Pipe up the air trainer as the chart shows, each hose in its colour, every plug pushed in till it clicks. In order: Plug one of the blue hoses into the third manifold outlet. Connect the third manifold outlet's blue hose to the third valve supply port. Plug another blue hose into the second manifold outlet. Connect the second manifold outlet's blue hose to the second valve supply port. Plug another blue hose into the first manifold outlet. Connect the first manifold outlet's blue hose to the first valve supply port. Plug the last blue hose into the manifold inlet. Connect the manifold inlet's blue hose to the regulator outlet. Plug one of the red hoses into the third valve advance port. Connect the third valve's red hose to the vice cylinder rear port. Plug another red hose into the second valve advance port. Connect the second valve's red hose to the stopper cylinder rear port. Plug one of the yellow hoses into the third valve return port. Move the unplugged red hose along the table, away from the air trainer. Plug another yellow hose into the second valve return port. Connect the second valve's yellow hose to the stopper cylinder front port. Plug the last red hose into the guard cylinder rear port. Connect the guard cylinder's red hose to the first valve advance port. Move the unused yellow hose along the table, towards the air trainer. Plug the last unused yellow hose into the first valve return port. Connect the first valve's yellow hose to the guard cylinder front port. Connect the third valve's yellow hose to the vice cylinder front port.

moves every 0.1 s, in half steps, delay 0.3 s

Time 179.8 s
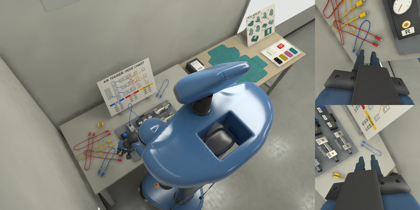C558 R559830504440574531483451585022e599841427 L457866386457590491590543491022e534835333

B493457556
B492454560
B493455560
B494458557
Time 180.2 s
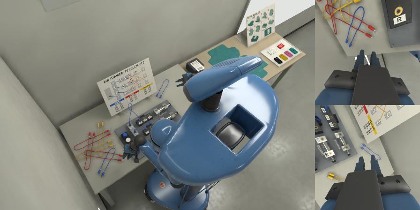C558 R555830508437574523472450582022e604841436 L470866378458590485590543503022e550835336

B494462552
B495468544
B496476533
B497485520
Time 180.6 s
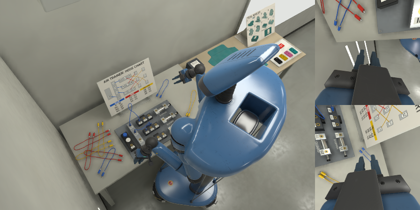C558 R549830514434574511458451576022e610841451 L488866370461589478588543519022e575835343

hold
hold
R495500495500500500511 B500500500
R498504498494504499500
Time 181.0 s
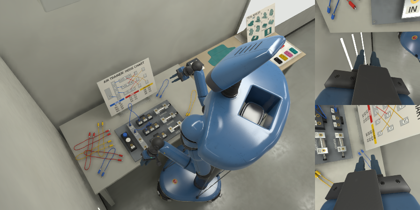C558 R546830516433574505452451572022e611841460 L498865368463589475586543527022e588835349

R501510504485510499500
R500520508475520499500
R495528507465528497500
R493534505458534494500
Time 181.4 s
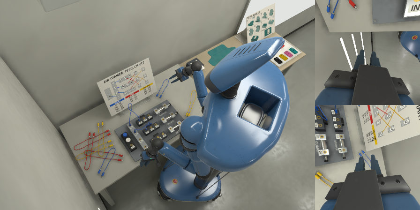C558 R545831515433574505453453575024e611841460 L497866367463590475586543527022e588835349

R491536506456538492500
R491536508455540490500
R494536509457540490500
R494538509457540488500
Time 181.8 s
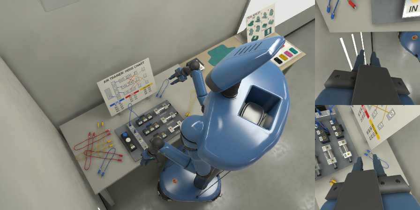C558 R544837517436577498472478593033e611841462 L497866367463590475586543527022e588835349

R493538507457540488500
R493538507457542486500
R493536507458542484500
R493536507458540484500
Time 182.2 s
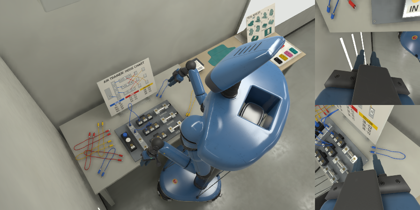C558 R542846519441580490502513599033e609841464 L497866367463590475586543527022e588835349

R493536507458540484500
R494536509460542481500
R493538507459542479500
R493536507459542477500
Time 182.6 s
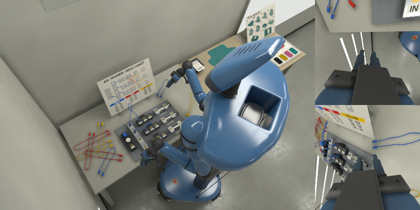C558 R541854521446582481534542584033e607840468 L497866367463590475586543527022e588835349

R495536507461540475500
R493536507461540475500
R493536505461542475500
R493534507460542473500
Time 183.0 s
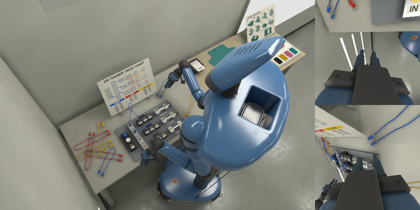C558 R539863522452583471565555552033e605839472 L497866367463590475586543527022e588835349

R493534507461540469500
R493534507461540467500
R495534505461540467500
R495534505461538465500
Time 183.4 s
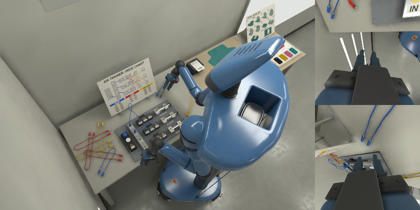C558 R538871524459581459586549511033e601837478 L497866367463590475586543527022e588835349

R493532503463536464500
R490526500468528470500
R489522494475516474500
R486516490483506485500
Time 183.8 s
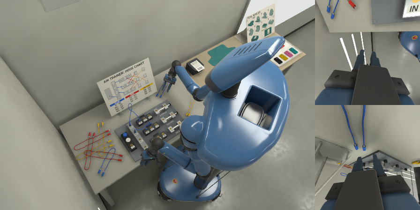C558 R536879525466577446594522472033e596834486 L497866367463590475586543527022e588835349

R485512487493500493500
R488508490497500496500
R493504495
R496500499
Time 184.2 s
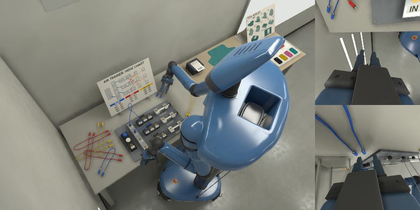C558 R533883524472571436592501460033e591830493 L497866367463590475586543527022e588835349

hold
hold
hold
R500500500500500500491
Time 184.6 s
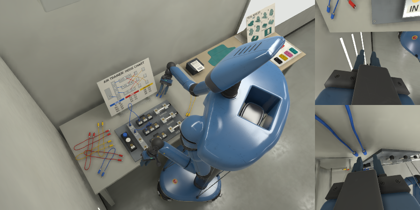C558 R532884523473571436592499460033e590829494 L497866367463590475586543527022e588835349

R498504498496498503500
R496506499491498506500
R494506501489500504500
R494506501489500504500
R494506499491500506500
R493508497491500504500
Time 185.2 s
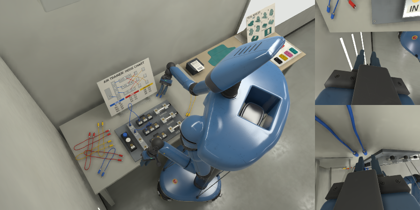C558 R531885522472569433592500461024e589828496 L497866367463590475586543527022e588835349

R495506497
R497508494
R499510494
R499508494
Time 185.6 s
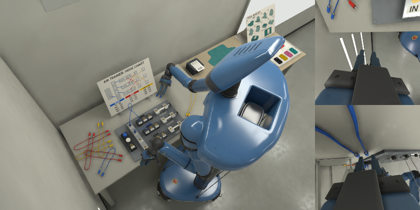C558 R530887522470562428592500461024e587825500 L497866367463590475586543527022e588835349

R497508494
R497508493
R497508494
R499506496
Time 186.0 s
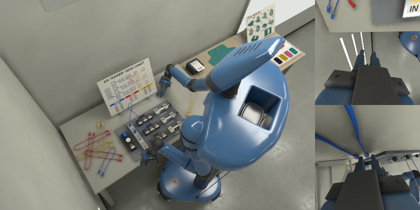C558 R529888521470562427592500461024e586824500 L497866367463590475586543527022e588835349

hold
hold
R500500500500500500476
hold
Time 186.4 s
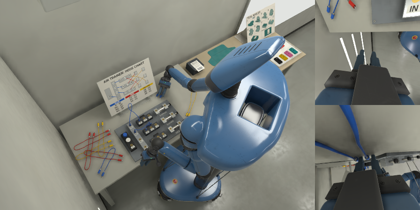C558 R528890520470562427592500461024e586824500 L497866367463590475586543527022e588835349

hold
hold
hold
hold
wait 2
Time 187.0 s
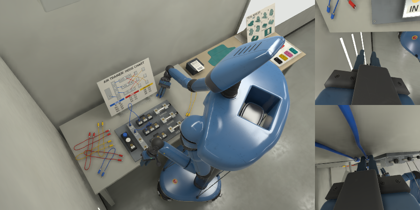C558 R528890520470562427592500461012e586824500 L497866367463590475586543527022e588835349

R505494503
R510488510
R517480515
R523472522501502504500
R526464530507512513500
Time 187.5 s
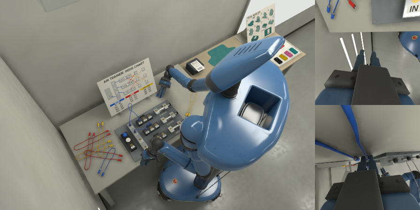C558 R529889521470562427592500461011e586825500 L497866367463590475586543527022e588835349

R527456536513524524500
R530448541521534535500
R533440545526542542500
R537432546528540541500
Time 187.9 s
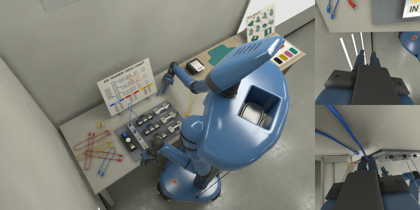C558 R534883527461562432589508455011e591827498 L497866367463590475586543527022e588835349

R542426549531536535500
R547420552534532528500
R551416551535528524500
R552414549534524518500
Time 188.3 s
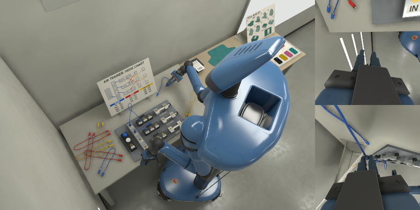C558 R542869536428557461566542438011e605836484 L497866367463590475586543527022e588835349

R551410545533520514500
R548408538529514515500
R541408531523510516500
R535408522520506519500
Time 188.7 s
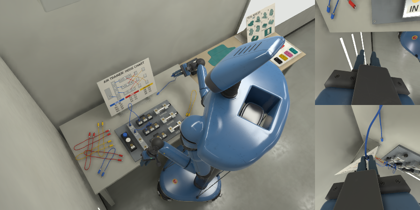C558 R554850547414551492545567441011e612839475 L497866367463590475586543527022e588835349

R529408513519502523500
R522408506517496527500
R516406499515492528500
R511406492515490526500
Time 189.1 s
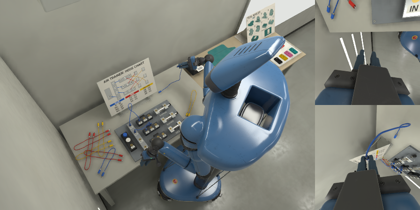C558 R563830553408540506532581452011e614839476 L497866367463590475586543527022e588835349

R505410485515488526500
R502410481517486523500
R500412478520486519500
R495410473527486513500
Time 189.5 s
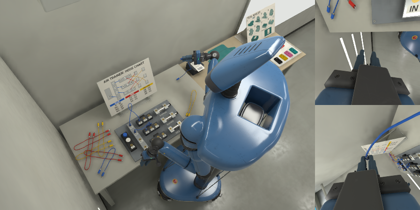C558 R566809552402520504518592464011e616838480 L497866367463590475586543527022e588835349

R490408467530488508500
R487408464536490505500
R487408464541492502500
R487412464545492500500
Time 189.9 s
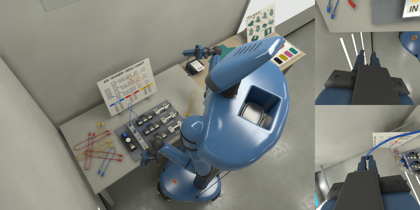C558 R565790547400508496509598482011e617836486 L497866367463590475586543527022e588835349

R487420466542494498500
R488434472532496498500
R492448477522498500500
R495466485513498502500
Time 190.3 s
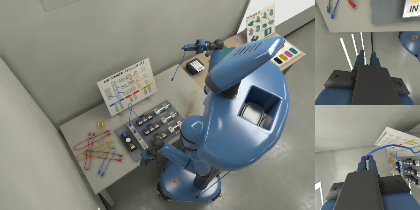C558 R562770539401510493509599514011e617831497 L497866367463590475586543527022e588835349

R496480491
R497490496502500500500
hold
hold
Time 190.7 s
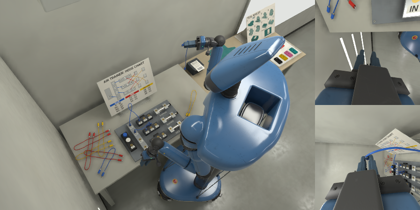C558 R561760534401512493509595529011e617826505 L497866367463590475586543527022e588835349

hold
hold
hold
hold
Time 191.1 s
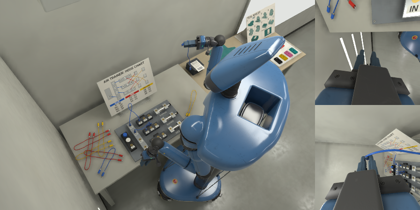C558 R560759534401512493509595529011e617825507 L497866367463590475586543527022e588835349

B500505496
B501515489
B501526481
B502536474
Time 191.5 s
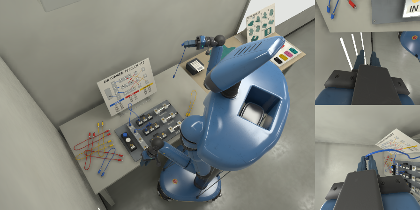C558 R560759534401512493509595529011e617825506 L497866367463590475586543527022e588835349

R493494487 B503545468
B503551463
B503555460
B504556458
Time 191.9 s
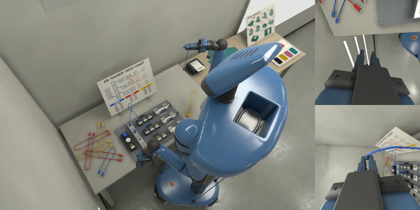C558 R563759527401512500511595528011e617825497 L488865364461589477588543521022e580835341

B505556458
B504553461
B503548465
B502541470
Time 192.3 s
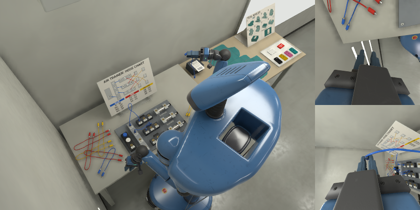C558 R564759510401512512515595527011e614825475 L470866359459590482590543510022e559835325

B502532476
B501521484
B500510492
hold
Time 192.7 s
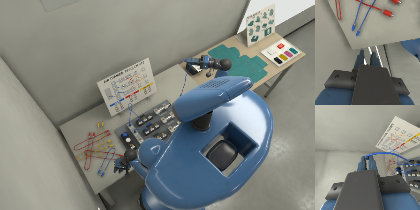C558 R562759497403512522518595526011e610825456 L454866356458590487590543501022e538835313

hold
hold
hold
hold
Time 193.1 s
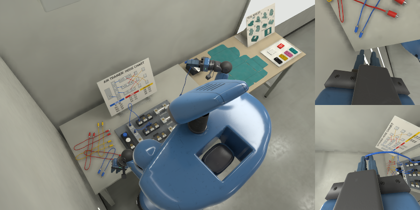C558 R563759495404512524518595525011e608825451 L451866356457590487590543499022e532835310

hold
hold
hold
hold
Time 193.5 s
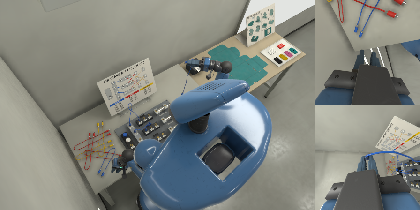C558 R563759495404512524518595525011e608825451 L451866356457590487590543499022e532835310

hold
hold
hold
hold
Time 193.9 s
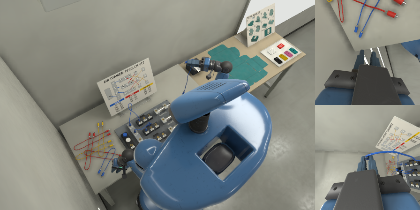C558 R563759495404512524518595525011e608825451 L452866356457589487590543499022e532835310

hold
hold
hold
hold
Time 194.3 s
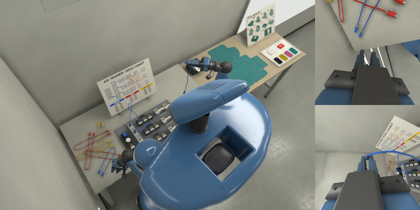C558 R563759495404512524518595525011e608825451 L451866356457590487590543499022e532835310

hold
hold
hold
hold
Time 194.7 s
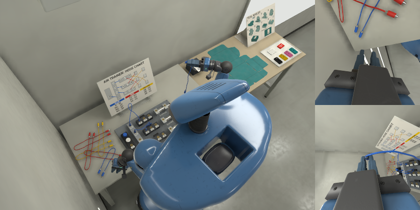C558 R563759495404512524518595525011e608825451 L451866356457590487590543499022e532835310

hold
hold
hold
hold
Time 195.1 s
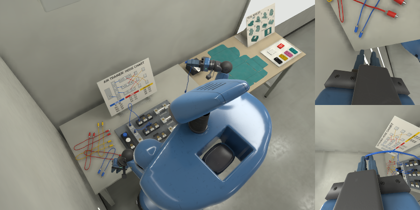C558 R563759495404512524518595525011e608825451 L451866356457590487590543499022e532835310

hold
hold
hold
hold
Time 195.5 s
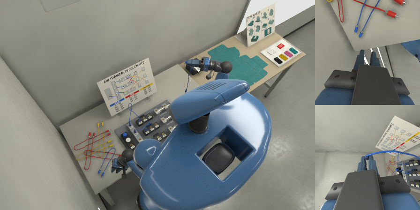C558 R563759495404512524518595525011e608825451 L451866356457590487590543499022e532835310

hold
hold
hold
hold
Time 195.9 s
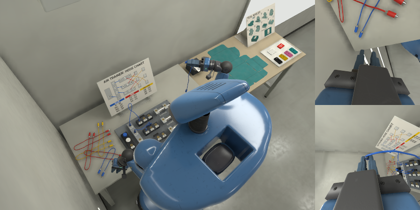C558 R563759495404512524518595525011e608825451 L451866356457590487590543499022e532835310

hold
hold
hold
hold
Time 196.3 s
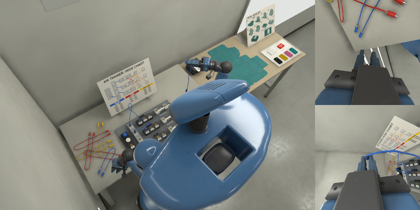C558 R563759495404512524518595525011e608825451 L451866356457590487590543499022e532835310

hold
hold
hold
hold
hold
